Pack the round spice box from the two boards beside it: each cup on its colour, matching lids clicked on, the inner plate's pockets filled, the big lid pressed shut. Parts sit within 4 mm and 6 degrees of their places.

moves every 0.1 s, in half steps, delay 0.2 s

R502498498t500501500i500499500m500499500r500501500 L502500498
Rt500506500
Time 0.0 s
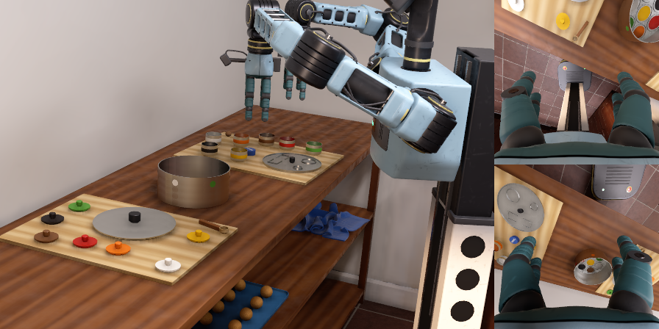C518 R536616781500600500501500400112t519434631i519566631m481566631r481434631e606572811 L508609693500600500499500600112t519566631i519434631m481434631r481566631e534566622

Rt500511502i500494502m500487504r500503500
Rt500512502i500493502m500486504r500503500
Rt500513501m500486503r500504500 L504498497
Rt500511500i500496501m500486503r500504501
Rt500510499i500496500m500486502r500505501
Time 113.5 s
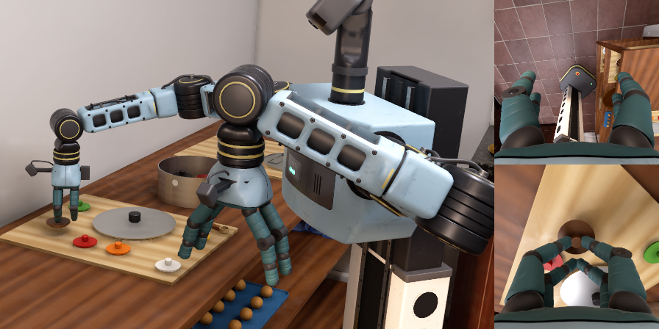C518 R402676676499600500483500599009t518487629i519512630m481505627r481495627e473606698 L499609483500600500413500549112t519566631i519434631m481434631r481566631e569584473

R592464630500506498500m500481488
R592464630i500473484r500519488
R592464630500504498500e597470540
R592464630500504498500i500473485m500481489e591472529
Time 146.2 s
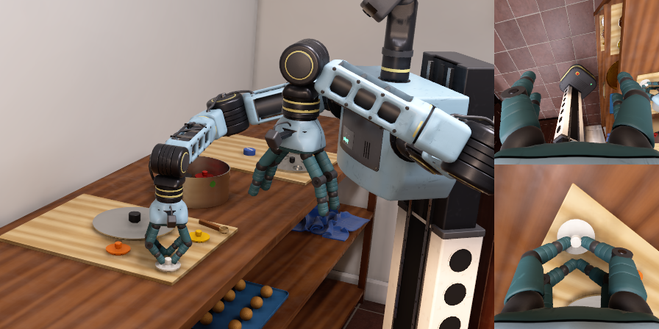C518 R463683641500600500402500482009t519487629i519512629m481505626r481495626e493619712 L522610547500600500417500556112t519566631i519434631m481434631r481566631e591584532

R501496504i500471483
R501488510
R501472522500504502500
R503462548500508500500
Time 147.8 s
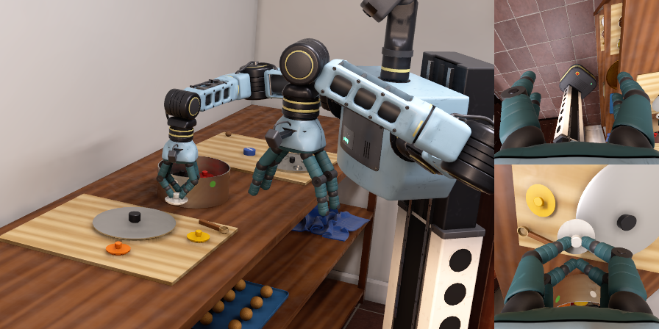C518 R464665701499600499401499517009t519487629i519513630m481505627r481495627e510607760 L522609548500600500417500556112t519566631i519434631m481434631r481566631e591584532

R505472657502528500500
R506482651502526500500
R505494643502524500500
R505502620502520500500t500518492i500470482
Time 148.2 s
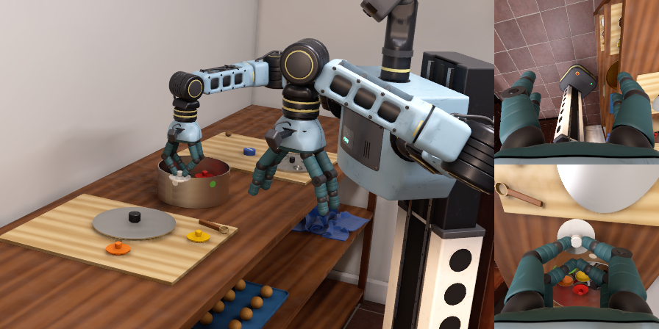C518 R465660728500600499405500532009t519487629i519513630m481505627r481495627e525601772 L522609548500600500417500556112t519566631i519434631m481434631r481566631e591584532

R504506594500516500500
R503504560500512500500
R503502532
hold
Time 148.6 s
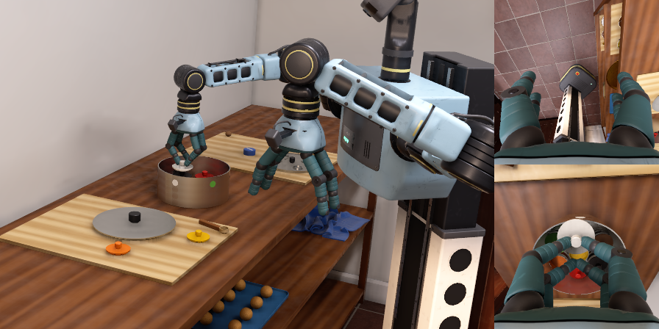C518 R465661747500600499410500543009t519487629i519512629m481505627r481495627e535597776 L522609548500600500417500556112t519566631i519434631m481434631r481566631e591584532

R502500502502500500500
hold
hold
hold
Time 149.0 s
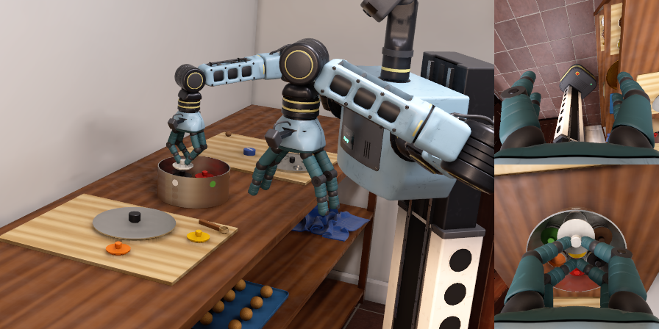C518 R465661750500600499410500544009t519487629i519512629m481505627r481495627e537596777 L522609548500600500417500556112t519566631i519434631m481434631r481566631e591584532

hold
hold
R502498498
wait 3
R502512500508500497500
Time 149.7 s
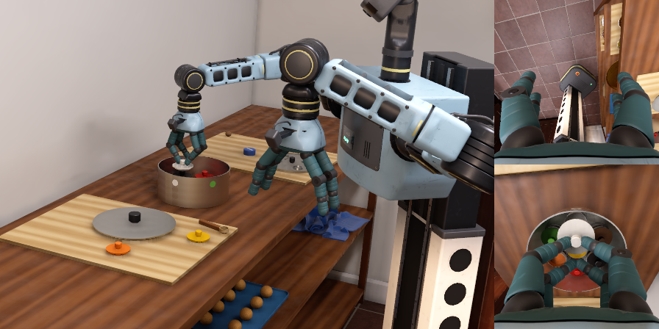C518 R465661750500600500410500544009t519487629i519512629m481505627r481495627e536597777 L522609548500600500417500556112t519566631i519434631m481434631r481566631e591584532

R502528498515500494500
R501548496519500491500
R501560496519500491500
R499556496513500494500
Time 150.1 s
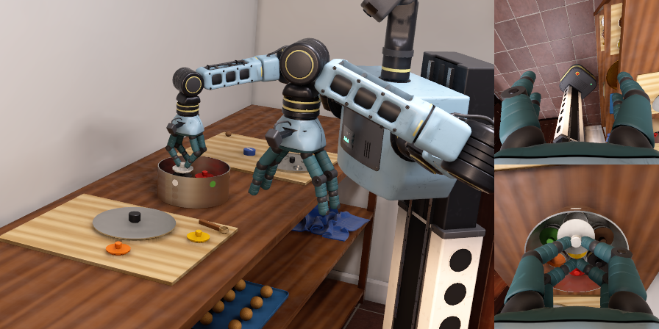C518 R465664750502600505410500544009t519487629i519512629m481505627r481495627e535597776 L522609548500600500417500556112t519566631i519434631m481434631r481566631e591584532

R502546498
R502534500504500499500
R504524499
R499514496
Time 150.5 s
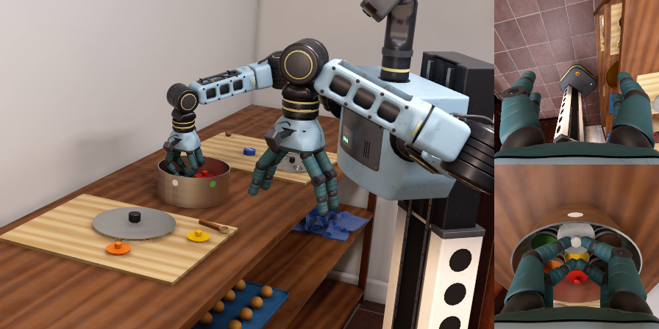C518 R465673749506599512410500544009t519487629i519512629m481505627r481495627e530601774 L522609548500600500417500556112t519566631i519434631m481434631r481566631e591584532

R499506494498500502500
R500504498493500505500
R502504502487500508500
R505508505481500511500
